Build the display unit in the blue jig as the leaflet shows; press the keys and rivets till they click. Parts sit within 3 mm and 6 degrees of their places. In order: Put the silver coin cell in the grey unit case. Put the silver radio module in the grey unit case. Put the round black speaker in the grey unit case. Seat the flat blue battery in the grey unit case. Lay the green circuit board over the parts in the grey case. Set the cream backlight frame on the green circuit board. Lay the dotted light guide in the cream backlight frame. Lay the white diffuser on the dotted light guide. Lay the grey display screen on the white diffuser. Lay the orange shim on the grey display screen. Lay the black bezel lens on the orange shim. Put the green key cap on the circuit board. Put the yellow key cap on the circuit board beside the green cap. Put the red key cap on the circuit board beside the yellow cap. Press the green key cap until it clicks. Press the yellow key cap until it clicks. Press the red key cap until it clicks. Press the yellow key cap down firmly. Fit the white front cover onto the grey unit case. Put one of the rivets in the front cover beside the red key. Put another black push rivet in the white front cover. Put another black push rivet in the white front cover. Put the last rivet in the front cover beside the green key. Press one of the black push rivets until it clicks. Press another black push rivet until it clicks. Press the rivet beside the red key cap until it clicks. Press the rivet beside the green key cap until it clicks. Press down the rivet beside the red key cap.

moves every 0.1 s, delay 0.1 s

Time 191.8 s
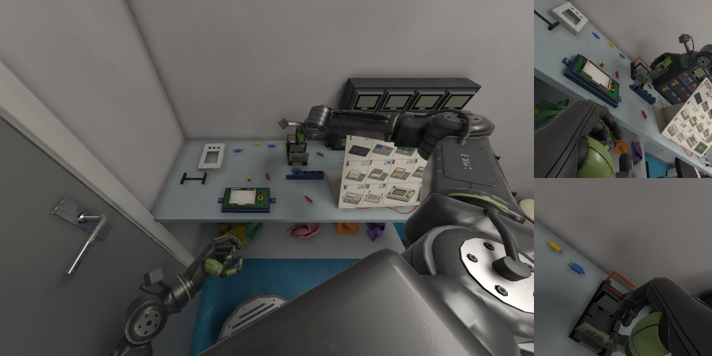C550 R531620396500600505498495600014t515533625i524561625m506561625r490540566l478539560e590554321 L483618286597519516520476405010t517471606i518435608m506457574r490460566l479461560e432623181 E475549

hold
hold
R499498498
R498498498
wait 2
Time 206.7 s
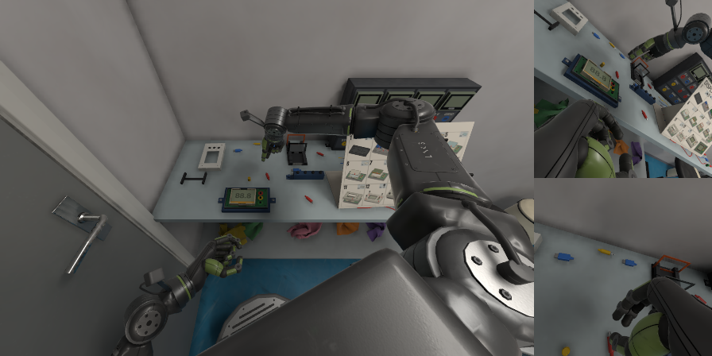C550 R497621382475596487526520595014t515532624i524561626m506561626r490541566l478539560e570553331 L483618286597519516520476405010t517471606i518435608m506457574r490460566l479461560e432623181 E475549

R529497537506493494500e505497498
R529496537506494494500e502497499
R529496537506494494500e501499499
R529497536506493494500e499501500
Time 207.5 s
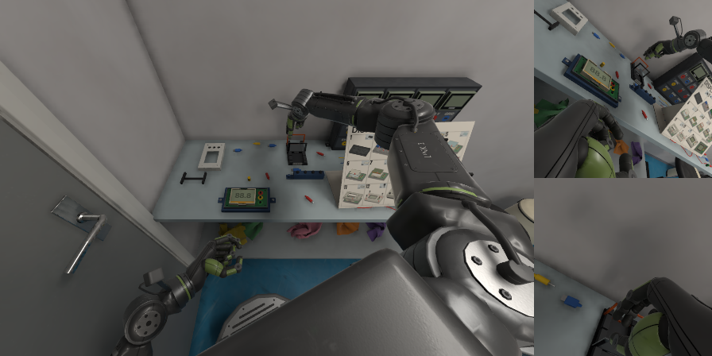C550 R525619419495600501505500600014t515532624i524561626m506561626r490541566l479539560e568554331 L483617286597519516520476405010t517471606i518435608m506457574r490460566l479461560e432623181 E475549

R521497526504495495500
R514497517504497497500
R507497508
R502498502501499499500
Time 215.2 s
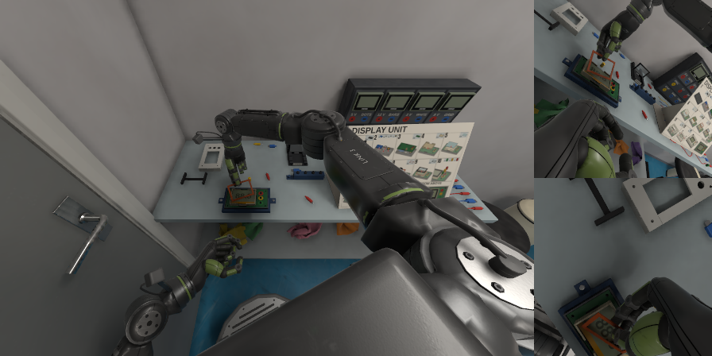C550 R470629352526570433473571564000t515538624i523552625m506552625r490541559l479540553e530560332 L483618286597519516520476405010t517471606i518435608m506457574r490460566l479461560e433623181 E475549

R507499494500515500500e517496503
R509498494500516500500e520495503
R508498493500516500500e520497502
R507499493500515500500e518500501
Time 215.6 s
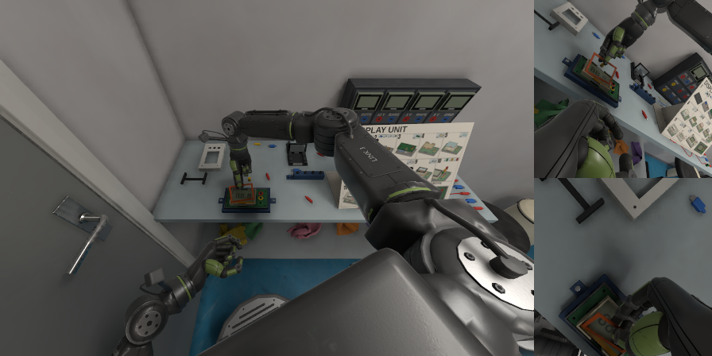C550 R473629349509570429490571569000t515538624i523552625m506552625r490541559l479540553e540559334 L483618286597519516520476405010t517471606i518435608m506457574r490460566l479461560e433623181 E475549

R505499495500511500500t499506498m500498499e514499500
R503500496500507500500e509499500
R502500498e503500500
hold
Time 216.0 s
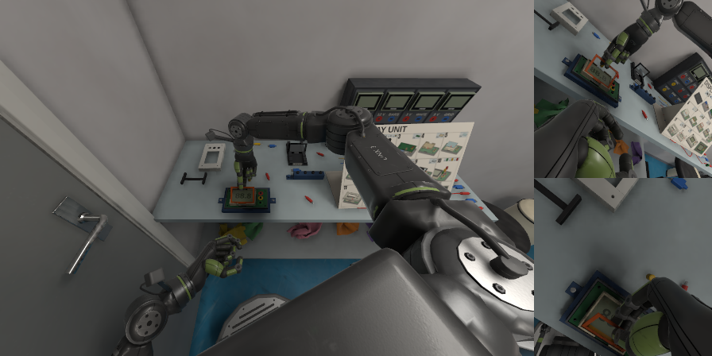C550 R474629348498570429500571570000t514539624i523552625m506552625r490541559l479540553e544558334 L483618286597519516520476405010t517471606i518435608m506457574r490460566l479461560e433623181 E475549

hold
hold
Rt500504499i500498499
Rt500501500i500499500m500499500
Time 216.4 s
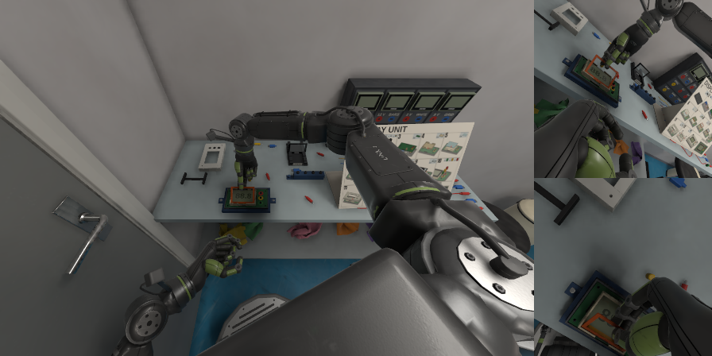C550 R474629348498570429500571570000t514539624i524552625m506552625r490541559l479540553e544559334 L483618286597519516520476405010t517471606i518435608m506457574r490460566l479461560e433623181 E475549

Rt500499500i500501500m500501500
Rt500497500i500503500m500504500
Rt500495500i500505500m500506500
Rt500493500i500508500m500508500r500500502l500499502
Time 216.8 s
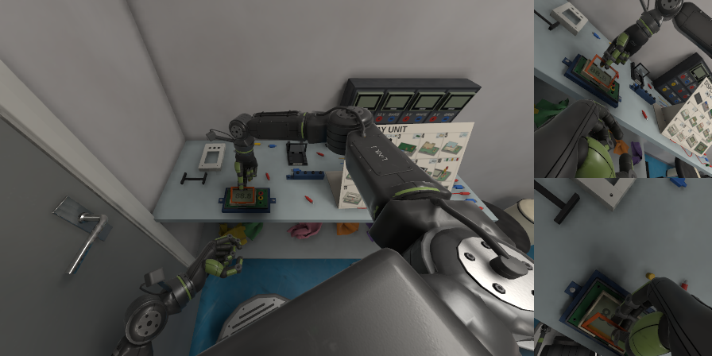C550 R474629347498570429500571570004t514536624i524555625m506556625r490541559l479540553e544559334 L483618286597519516520476405010t517471606i518435608m506457574r490460566l479461560e433623181 E475549

Rt500497500r500499505l500500503
Rl500500503
R500498499501501501500t501498500i500504500m500504500r500499504l500500503
R500498498504505501500
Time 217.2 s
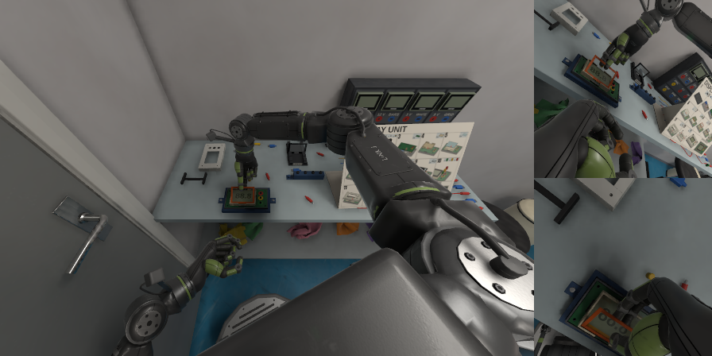C550 R474629347498570429500571570014t514532624i524561625m506561625r490540564l479540556e544559334 L483618286597519516520476405010t517471606i518435608m506457574r490460566l479461560e433623181 E475549

R501498498508510501500t500496500i500504500m500504500r500500502l500500502
R501499498510511501500t500497500
R500500498510511501500t500497500i500503500m500502500l500500501
R500501499509511501500
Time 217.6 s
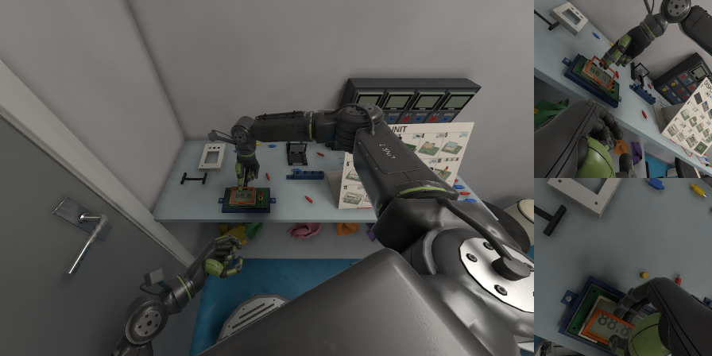C550 R474630347486579440511561579022t515528624i524566625m506566625r490540566l478540559e550557334 L483618286597519516520476405010t517471606i518435608m506457574r490460566l479461560e433623181 E475549

R501502500508510501500t500497500i500502500m500502500
R500502499508509500500t500498500l501499501
R500503499508509500500t500497500i500502500m500503500e502496500
R500503499508509501500i500502500
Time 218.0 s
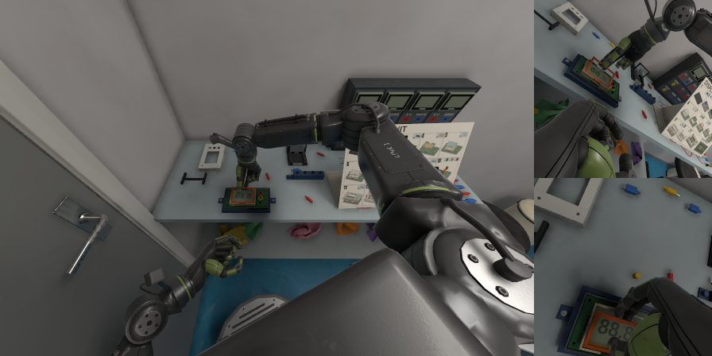C550 R474632348478586454522551583027t515526624i524568625m506568625r490540566l479539560e552556334 L483618286597519516520476405010t517471606i518435608m506457574r490460566l479461560e433623181 E475549

R500502499508509501500t500498500i500503500m500502500
R500502498507508500500
R500502498506507500500m500501500
R500502498506507500500
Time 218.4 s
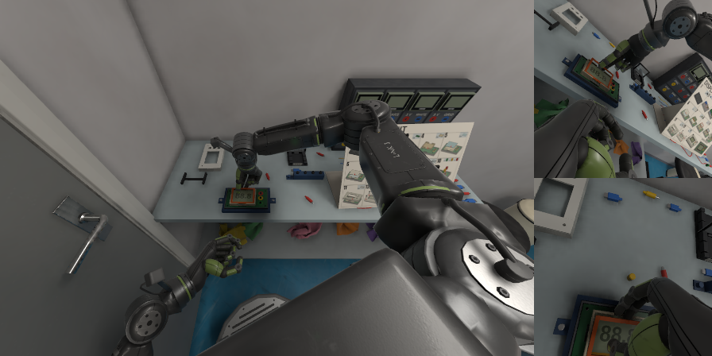C550 R473633348472590466532542585031t515524624i524570625m506570625r490540566l479539560e552555334 L483618286597519516520476405010t517471606i518435608m506457574r490460566l479461560e433623181 E475549

R500502498506507501500
R499500498
R500499498501501500500
hold
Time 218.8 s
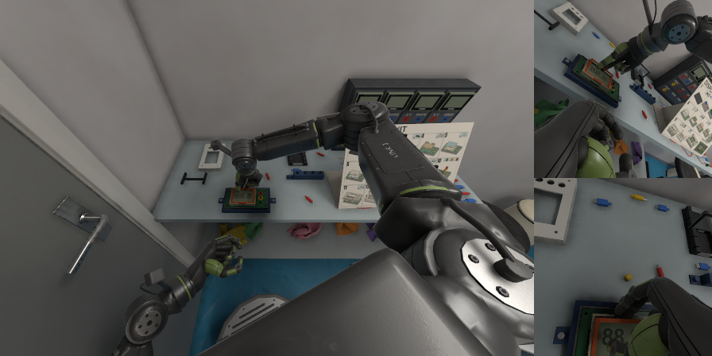C549 R473634349469591473537538585031t515524624i524571625m506570625r490540566l479539560e552556334 L483618286597519516520476405010t517471606i518435608m506457574r490460566l479461560e433623181 E475549

hold
Rm500501501
hold
hold
R500500498
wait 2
R500500501
R500500503
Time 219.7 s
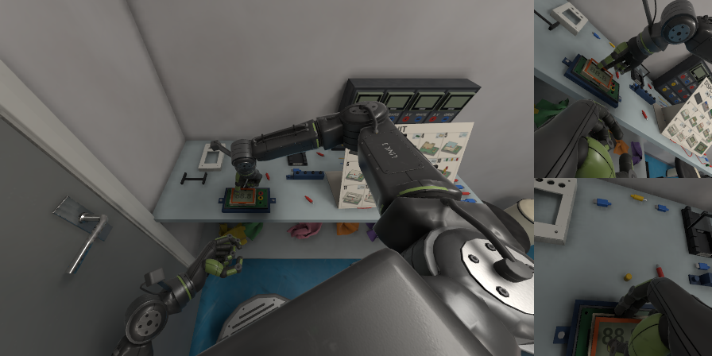C549 R473634348469591473538537585031t515524624i524571625m506570625r490540566l479539560e552556334 L483618286597519516520476405010t517471606i518435608m506457574r490460566l479461560e433623181 E475549

R500501505m500503501
R500501505
R500500500
R500500496
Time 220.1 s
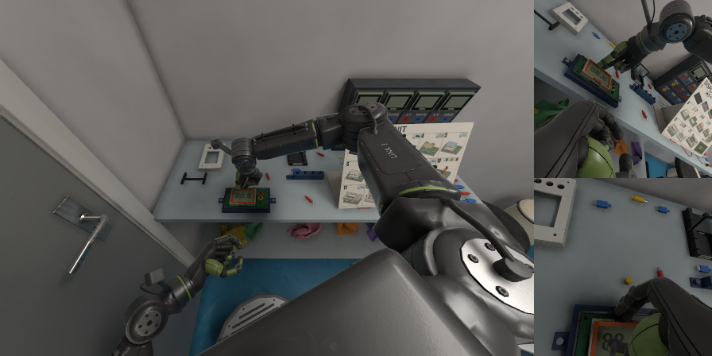C550 R473635350469591473538537585032t515524624i524571625m506571626r490540566l479539560e551556334 L483618286597519516520476405010t517471606i518435608m506457574r490460566l479461560e433623181 E475549

R500499495m500499499
R500498496
R500497500
R500494503e498493501
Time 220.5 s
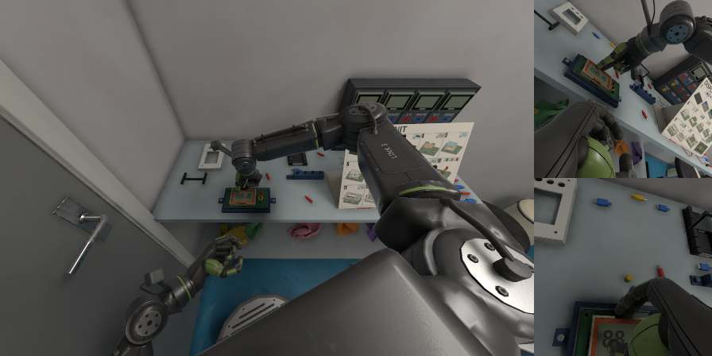C550 R473634349469591473537537585032t515524624i524571625m506572625r490540566l479539560e551556334 L483618286597519516520476405010t517471606i518435608m506457574r490460566l479461560e433623181 E475549

R501486504m500498500e500490501 Le500501500
R500479502m500499500
R500476502
R501480502
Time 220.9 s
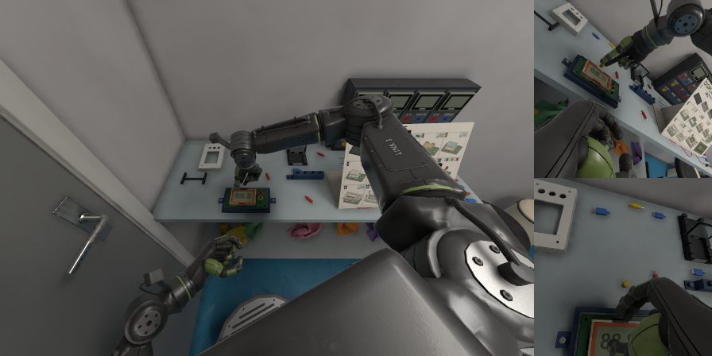C550 R473627351469591473537537585031t515524624i524571625m506570625r490540566l479539560e552552334 L483618286597519516520476405010t517471606i518435608m506457574r490460566l479461560e433623181 E475549

R500486501
hold
hold
hold
R507497506t500504500i500495500m500495500
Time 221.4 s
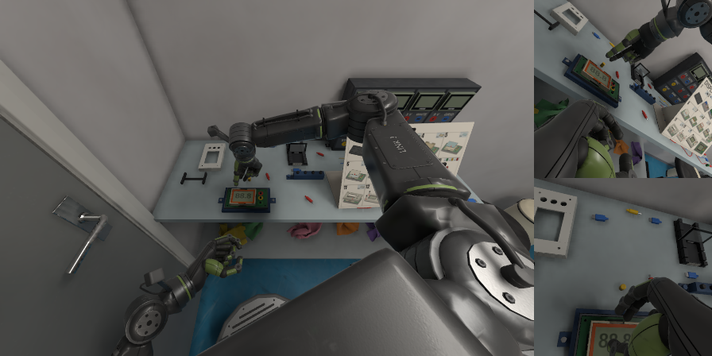C550 R473623351469591473538537585031t515524624i524571625m506570625r490540566l479539560e553550334 L483618286597519516520476405010t517471606i518435608m506457574r490460566l479461560e433623181 E475549

R515495515501499499500
R523495523504496498500t500504500i500495500m500495500
R529496529506494497500t500504500i500495500m500495500e518492497
R533497532506493495500t500504500i500495500e521493496
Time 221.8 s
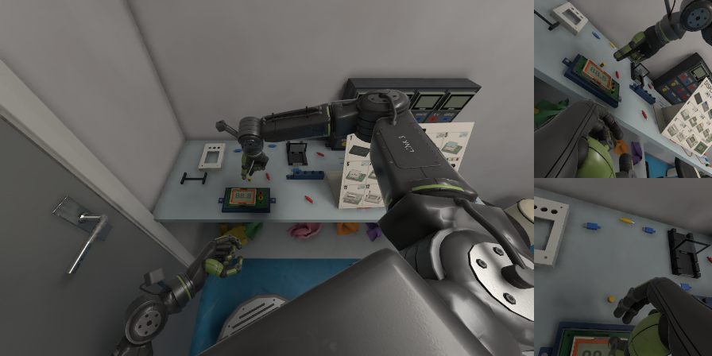C550 R482622361473593476534532588021t515528624i524565625m506564625r490540566l479539560e560548333 L483618286597519516520476405010t517471606i518435608m506457574r490460566l479461560e433623181 E475549

R533497533507492495500t500504500e519497496
R533497534507492495500t500503499m500498499r500500499l500500499e520498495
R534497533507492495500t500501500m500499500r499500500l499500500e518497495
R533497533508493496500t500503499i500498499m500498499r500500499l500500499
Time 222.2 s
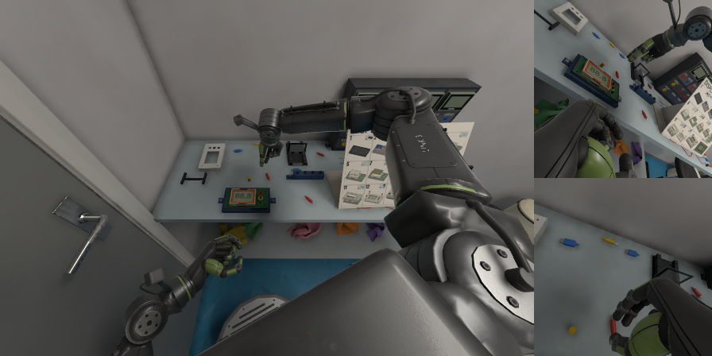C550 R497621377483597483525521595014t515532624i524561625m506561625r490540566l479539559e568547331 L483618286597519516520476405010t517471606i518435608m506457574r490460566l479461560e432623181 E475549

R533496533508493496500t501504499i500497499r500500497l500501498
R533496533507492495500t500500501i500501500m500501500r500500501l501500500
R533497533507492495500t500498501r500500501
R533497532507493495500e510500496
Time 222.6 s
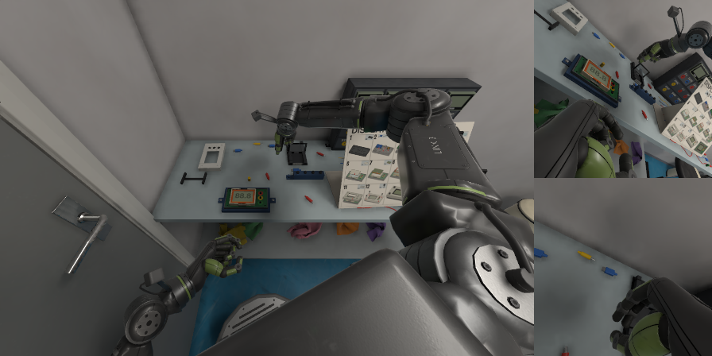C550 R512620393491599492514509599013t515533624i524561625m506561625r490540566l479539559e574548329 L483618286597519516520476405010t517471606i518435608m506457574r490460566l479461560e432623181 E475549

R533497532508493496500l500500501e510500496
R532497531508492496500e508502497
R530497529507493496500e506504498
R523497523505495496500e502504499
